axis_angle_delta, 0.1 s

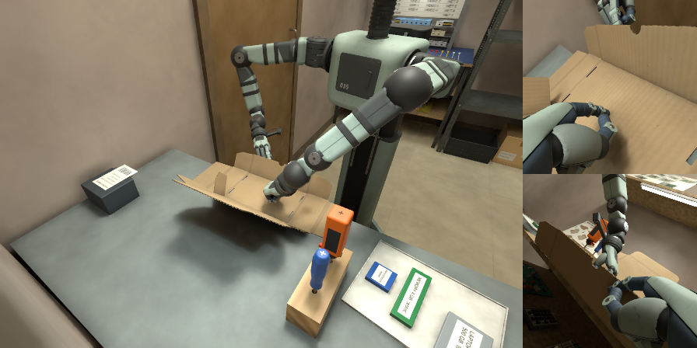R 387 -147 819, 25 57 -78, 58 56 59, 0, tips 28 66 80, 24 90 102, 5 34 54, -8 31 50. L 494 32 812, -21 6 -98, -18 98 10, 0, tips 28 -66 80, 24 -96 101, 5 -33 54, -9 -32 50. Base. Camera 927 461 1391, -51 -61 -61, -76 65 -2

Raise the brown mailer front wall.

right position: 2.7 0.4 1.0; rotation: -0.75 0.05 0.66 4.7; thumb: -0.1 -0.1 0.0; index: 0.0 0.8 -0.4; middle: 0.0 0.0 0.0; ring: 0.0 0.0 0.0
left position: -0.4 0.1 -1.0; rotation: 0.95 0.30 -0.09 2.6; thumb: 0.0 0.0 0.0; index: -0.1 1.0 0.3; middle: 0.0 0.0 0.0; ring: 0.0 0.1 0.1
base: 0.0 0.0 0.0
